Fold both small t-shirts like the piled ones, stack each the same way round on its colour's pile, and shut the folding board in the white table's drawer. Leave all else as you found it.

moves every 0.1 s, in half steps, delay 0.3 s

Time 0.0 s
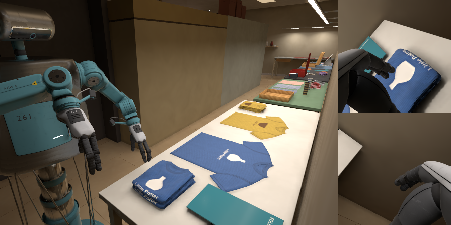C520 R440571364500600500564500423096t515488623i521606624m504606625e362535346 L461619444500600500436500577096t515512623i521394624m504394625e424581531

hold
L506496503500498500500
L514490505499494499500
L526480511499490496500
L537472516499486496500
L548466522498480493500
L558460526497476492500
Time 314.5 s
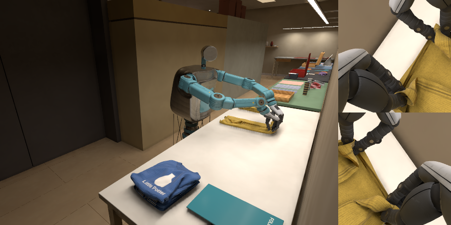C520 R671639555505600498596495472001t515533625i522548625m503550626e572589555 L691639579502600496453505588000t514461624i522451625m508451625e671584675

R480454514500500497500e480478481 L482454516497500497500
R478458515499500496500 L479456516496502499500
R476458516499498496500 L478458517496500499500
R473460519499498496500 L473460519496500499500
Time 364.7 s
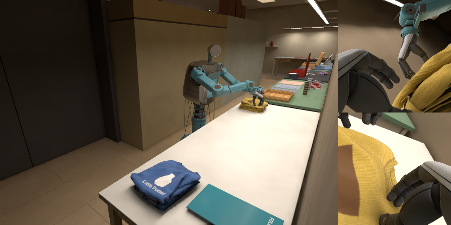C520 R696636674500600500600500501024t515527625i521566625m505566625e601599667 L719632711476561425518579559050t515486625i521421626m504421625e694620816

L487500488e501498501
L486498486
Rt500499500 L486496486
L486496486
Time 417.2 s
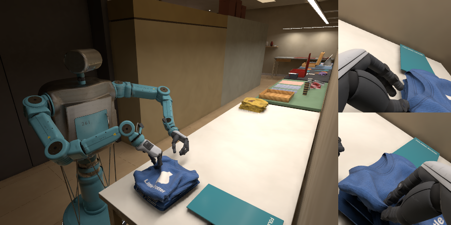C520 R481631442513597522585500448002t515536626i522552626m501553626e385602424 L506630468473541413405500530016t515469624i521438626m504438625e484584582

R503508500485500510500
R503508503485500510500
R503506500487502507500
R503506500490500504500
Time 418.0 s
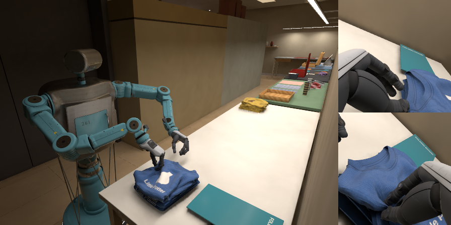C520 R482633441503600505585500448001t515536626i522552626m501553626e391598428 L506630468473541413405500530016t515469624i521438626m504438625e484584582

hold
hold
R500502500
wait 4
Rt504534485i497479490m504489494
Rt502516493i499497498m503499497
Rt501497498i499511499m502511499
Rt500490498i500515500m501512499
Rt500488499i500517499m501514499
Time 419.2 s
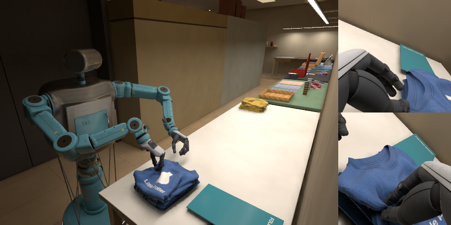C520 R481634441503600505585500448002t515536626i521552626m503553626e391598428 L506630468473541413405500530016t515469624i521438626m504438625e484584582

Ri500513499m500507500
Rt500497501i500508499
Rm500500501
Rt501505500i499500500
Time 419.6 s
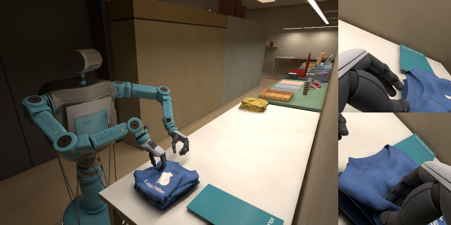C520 R481634441502600504585500448025t515527624i521567625m504567625e391598428 L506630468473541413405500530016t515469624i521438626m504438625e484584582

Rt501510498i500495500m500499499
Rt501513497i500492500m500497499
Rt500509498m500498499
Rt500503499
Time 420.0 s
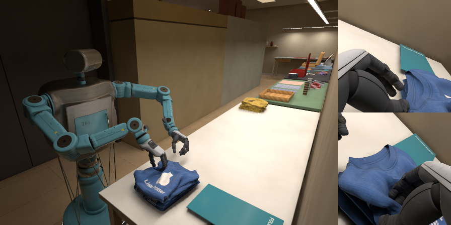C520 R481634441503600504585500448027t515528624i521572624m504568625e391598428 L506630468473541413405500530016t515469624i521438626m504438625e484584582

Rm500499500
Rt500497501i500501500
Rt500496501
Rt500496502m500501501
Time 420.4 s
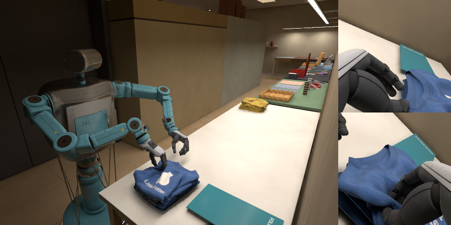C520 R482634441503600504585500448014t516536622i521565625m504565624e391598428 L506630468473541413405500530016t515469624i521438626m504438625e484584582

Ri500502500
Rt500498501i500502501
Ri500501501
hold
Rm500499500
hold
R500498500 L499498501499504496500
R500496500 L500496503497508492500
R499494501 L500494506497512486500
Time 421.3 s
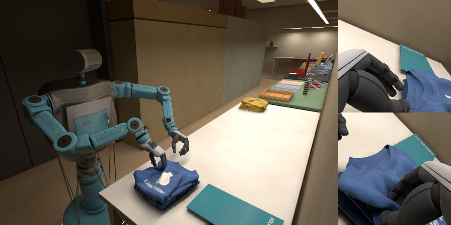C520 R482634441503600504585500448019t516533624i521567625m504565625e391598428 L506630468473541413405500530016t515469624i521438626m504438625e484584582

R499492501 L499490504494516480500
R499490501t500494500m500502500 L497488503491518478500
R499490501 L496488504492518476500
R499490501m500502500 L494490500495516479500
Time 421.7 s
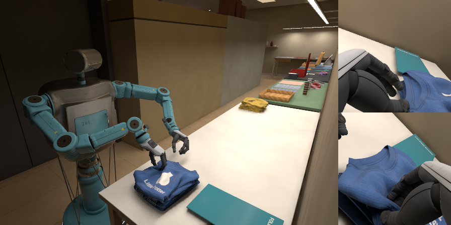C520 R481632441503600504585500448019t516532624i521567625m504565625e391598428 L506629469470541414408511538016t515469624i521438626m504438625e482589585

R500492500 L501492504497512483500e459584505
R500494500499500501500 L504494507495510485500e456582499
R499494501 L506496511495510485500e460566492
R499490501 L500486506493516479500
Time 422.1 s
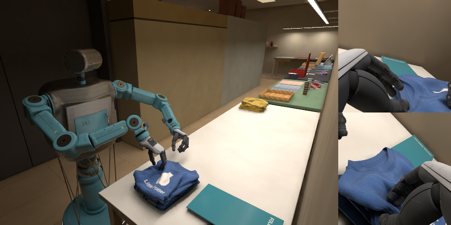C520 R481630442503600504585500448025t515527624i521567625m504567625e391597428 L505627469465543417416526548016t515469624i521438626m504438625e475604587

R497488500 L499486507492520473500
R497486500 L499486507491522472500
R496484499 L497484509491522472500
R493484499 L494484509491520472500
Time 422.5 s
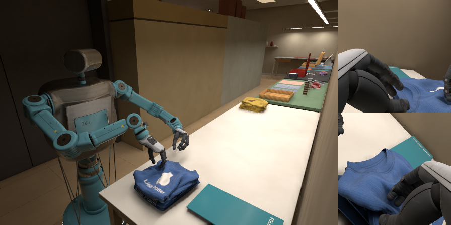C520 R481628442502600504585500448026t515527624i521567625m504567625e391596428 L505625471463545419427540555016t515469624i521438626m504438625e468616584

R493484499497500500500 L494484509492520473500
R491484497 L493484507494522472500
R489484497499498501500 L493482507494522472500
R487484496499496501500 L493484507492522473500
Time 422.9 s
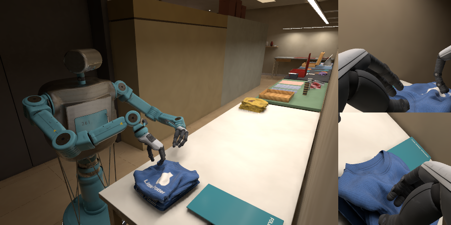C520 R479625442502600503585500448026t515527624i521567625m504567625e391595427 L504622473460548422446557562016t515469624i521438626m504438625e465620580

R486484495499496501500 L493484507492522473500
R484482496500496500500e490490482 L493482507492520473500
R481482493500496500500 L492484509495520473500
R480480492499494501500 L490484507498516473500
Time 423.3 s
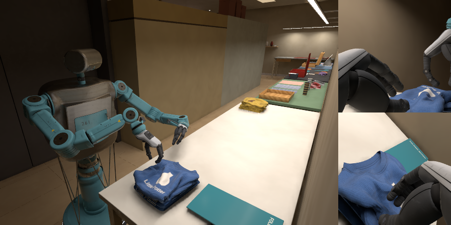C520 R477621441501600502586500450026t515527624i521567625m504567625e390594425 L502619475458552426470569566016t515469624i521438626m504438625e467620575

R480480492499494501500 L489482506505510474500
R480480492499496501500 L486482506517500477500
R480480492499496501500 L485482505524492478500
R477478492499496501500 L484482502524488478500e518460545
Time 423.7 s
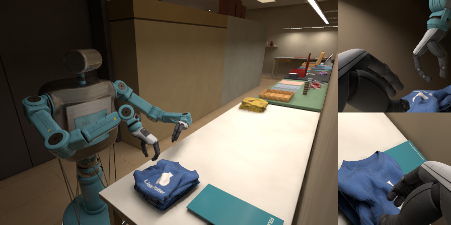C520 R473617439501600501588500453026t515527624i521567625m504567625e387592421 L500616477461560430492574567016t515469624i521438626m504438625e470617574

R476480491499496501500 L484482502524488478500
R474482489499496501500 L483482503525488477500
R474484489500496500500 L483482500525488477500
R474484486500496500500 L483482500524488478500
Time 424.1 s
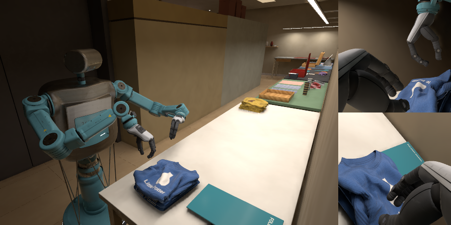C520 R468613437500600500590500456026t515527624i521567625m504567625e384591417 L498613478477577440498561579016t515469624i521438626m504438625e473609583

R474488486500494500500 L482484499524488481500
R471488486 L483486497524484487500
R469490484500496500500 L486486497525482494500
R469490484501494501500 L486486497525478500500
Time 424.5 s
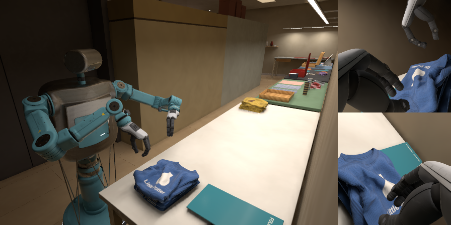C520 R462610435500600500591499459026t515527624i521567625m504567625e380591413 L495609479495589454499546589016t515469624i521438626m504438625e477600586

R467490482 L486486495526476505500
R466488484499496501500 L486488495524474507500
R466490484499496501500 L486488495524474507500
R469488484500496500500 L486488495524476507500
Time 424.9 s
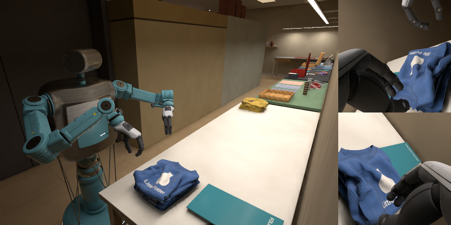C520 R455607431500600500592500462026t515527624i521567625m504567625e374591409 L492607479503596471485529595016t515469624i521438626m504438625e481595581

R470488482500496500500 L487488496523476505500
R471490486500496500500 L489492495521478504500
R477492489500496500500 L490494496518484504500
R483496492 L494494497513488504500
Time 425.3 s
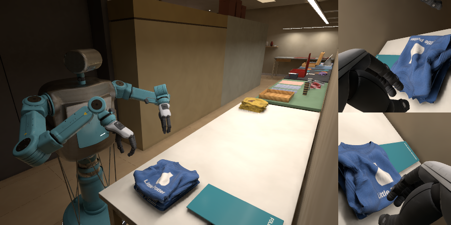C520 R448605428500600499594500465026t515527624i521567625m504567625e368590406 L489604478502599489466511594016t515469624i521438626m504438625e484591571

R490498493 L496496499509492503500
hold
hold
hold
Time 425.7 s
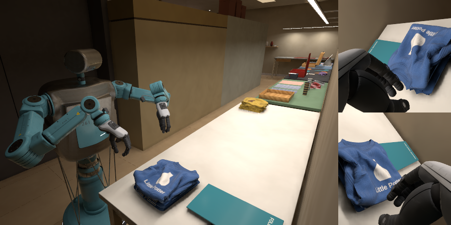C520 R444604426500600499594499466026t515527624i521567625m504567625e364590404 L487603478500600500457500590016t515469624i521438626m504438625e485588565

hold
R514504503501500501500
R531508502501500504500
R548516502501502504500
R562520502501502504500
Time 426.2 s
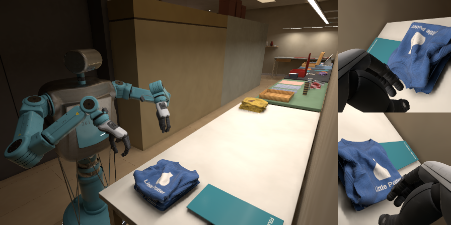C520 R445604426500600500594500466026t515527624i521567625m504567625e365590404 L487603478500600500457500590016t515469624i521438626m504438625e485588564

R576526501503502506500
R588528504503502508500e567482540
R591530504503504508500
R589532503502504507500
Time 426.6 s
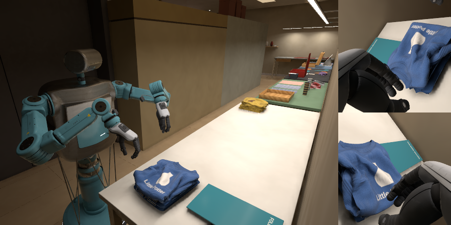C520 R458608426496600502594505465026t515527624i521567625m504567625e375589410 L487603478500600500457500590016t515469624i521438626m504438625e485588564

R582538501502502507500
R575544500501500504500
R566546500501500504500
R558544500501500504500
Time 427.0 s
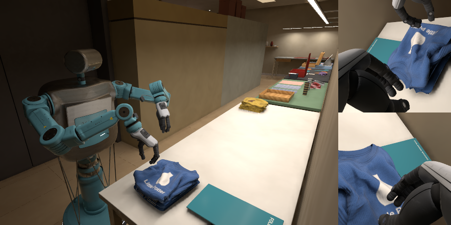C520 R476615427488599504592512464026t515527624i521567625m504567625e391585421 L487603478500600500457500590016t515469624i521438626m504438625e485588564

R540544502e533478549
R520544502500500500500e519490527
R503538503501500501500e506500508
R493534510501500504500e499506496
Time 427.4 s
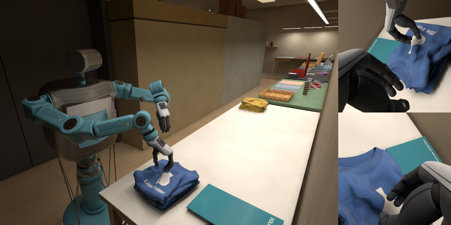C520 R488625427485599506592517464026t515527624i521567625m504567625e401580434 L487603478500600500457500590016t515469624i521438626m504438625e485588564

R486520514502500507500e496502490
R482508519503500508500e496494490
R481500520504500510500e496490493
R479500522504500510500e493490490
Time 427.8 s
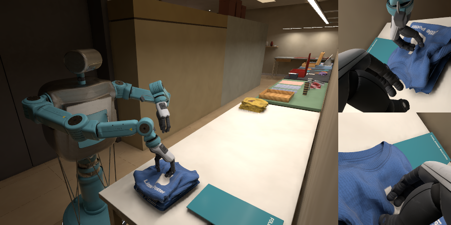C520 R487632429481598507591520464026t515527624i521567625m504567625e401581435 L487603478500600500457500590016t515469624i521438626m504438625e485588564

R479502519503500508500e493494487
R479500519504500507500
R481500520504500507500
R481500520502500507500
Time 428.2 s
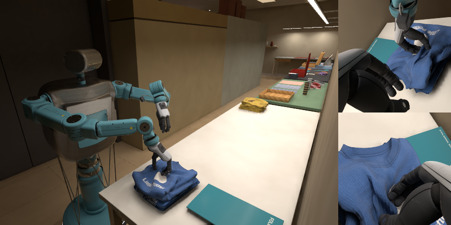C520 R483632434475596509590526465026t515527624i521567626m504567625e400579433 L487603478500600500457500590016t515469624i521438626m504438625e485588564

R481496520502500507500
R478494520503500506500i500501500
R478486520
R476478519
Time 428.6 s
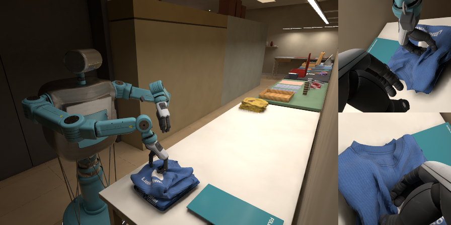C520 R478632438470595511588532465026t515527624i521567626m504567625e399579431 L487603478500600500457500590016t515469624i521438626m504438625e485588564

R473468516499500499500i500499500
R469460509499500496500i500499500
R462454499497500489500
R453452488495500485500
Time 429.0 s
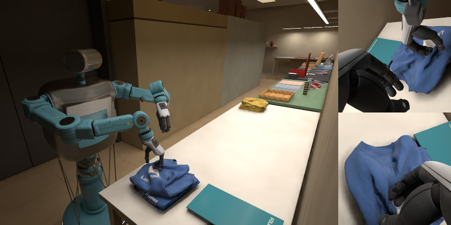C520 R473627442470595511588532465026t515527624i521568626m504567625e395579426 L487603478500600500457500590016t515469624i521438626m504438625e485588564

R446450481494500483500e445482442
R446448478493500485500e441478446
R447450480494500486500
R453456482496500487500
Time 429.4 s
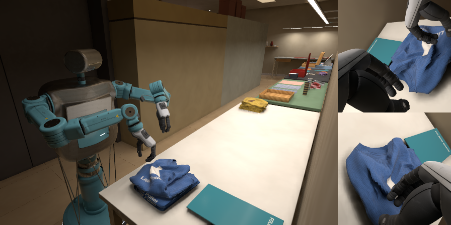C520 R464617440480598508591521464026t515527624i521567626m504567625e385576414 L487603478500600500457500590016t515469624i521438626m504438625e485588564

R463466487496500490500
R473476491498500493500
R486486495500500497500
hold
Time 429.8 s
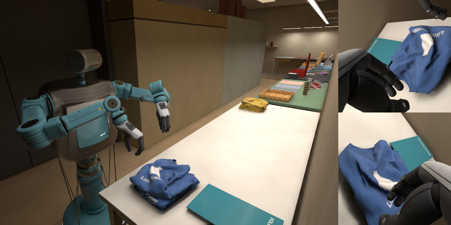C520 R454608436491599503593510463026t515527624i521567626m504567625e374573406 L487603478500600500457500590016t515469624i521438626m504438625e485588564

hold
hold
R510504496499498496500t500502500i500497500m500497500 L504504487499500499500t500498500i500501499m500501500
R520508488497496494500t500504500i500494500m500495500 L511510474496500499500t500496499i500504499
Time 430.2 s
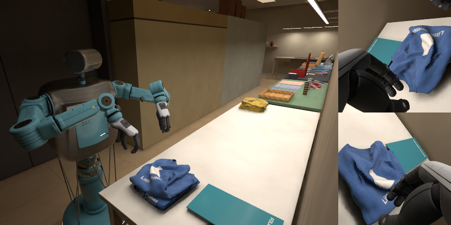C520 R452606435492600503593509463026t515527624i521567626m504567625e372573405 L487603478500600500457500590016t515469624i521438626m504438625e485588564

R532514481497496492500m500495500 L518518459494500497500t500498500i500501500m500501500
R542516479496494487500t500503500m500496500 L526524447493502496500t500498500i500502500
R552520475494492483500t500503500 L530528434490502496500t500500501i500499500
R559524471494490480500t500503499i500496499 L533530426489502495500
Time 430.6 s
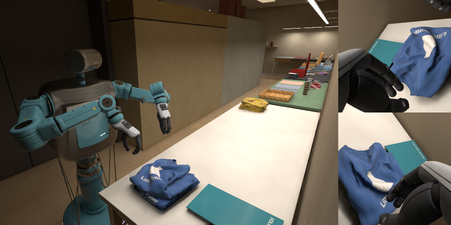C520 R456607433496600502594505465018t516530624i521562626m504563625e373574405 L489605473501600498457503590012t515467624i521440625m504439625e484590561

R562526468494490477500t499500500i500499500e506520506 L535532423487502493500t500501500
R563530469494492480500t500501500i500498500m500499500 L534534424487500493500
R562536473495494482500t500506499i500496499m500497499 L533540432487500493500
R559542476495496485500t500499501i500501500m500499500 L530544437486500492500
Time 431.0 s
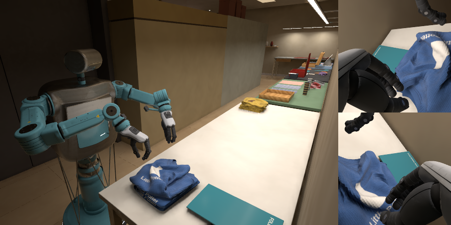C520 R469612427509600498595491472013t516532624i521559625m504561625e374578407 L496612457504599490459511590012t515467625i521440625m504439625e482593552

R556544479495496485500t500499501m500501500 L527544443484500493500
R553544482495496485500 L526544450486500495500
R539546485 L519546463490500496500
R524548490500498494500 L512548476e490514487
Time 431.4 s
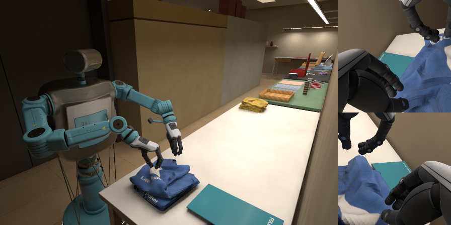C520 R482621421520598495595479476012t515533624i521559625m504560625e379584411 L503620443509598481459521589013t515467624i521439625m504439625e479598543

R513542496 L508540489e494510494
R504532499 L504530496499500499500e494510500
R501520501 L499522499
R500512500 L500514500
